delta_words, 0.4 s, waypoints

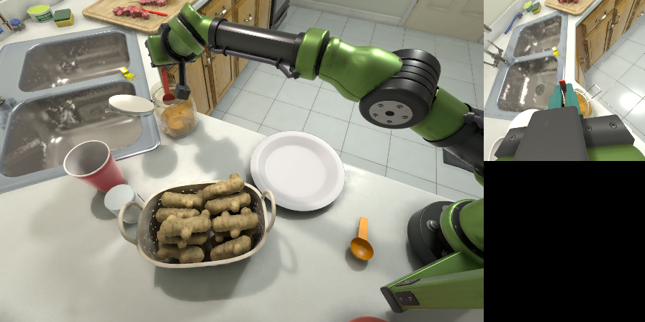R -190 333 503, -51 64 58, 84 21 51, 10. Camera 533, 0 84 54, 100 0 0

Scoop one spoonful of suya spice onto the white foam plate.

R left 7 down 43 near 7 tipaway 2 tipright 2 close 10
